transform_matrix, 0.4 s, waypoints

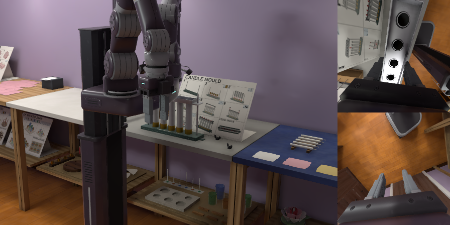R 299 -388 315, 0 0 -100, 42 91 0, 47. L 4 378 189, -1 0 -100, -17 -99 1, 54. Base. Camera 823 -1442 649, -40 88 -26, 91 42 1
right matrix: -0.908 0.419 -0.004 0.299 0.419 0.908 0.004 -0.388 0.005 0.002 -1.000 0.315; gripper: 0.047
left matrix: 0.985 -0.170 -0.008 0.004 -0.170 -0.985 -0.005 0.378 -0.007 0.006 -1.000 0.189; gripper: 0.054
base: 0.000 0.000 0.000

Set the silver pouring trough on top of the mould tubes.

right matrix: -0.908 0.420 -0.004 0.299 0.419 0.908 0.004 -0.388 0.005 0.002 -1.000 0.315
left matrix: 0.985 -0.170 0.000 0.005 -0.170 -0.985 -0.006 0.377 0.001 0.006 -1.000 0.186; gripper: 0.066
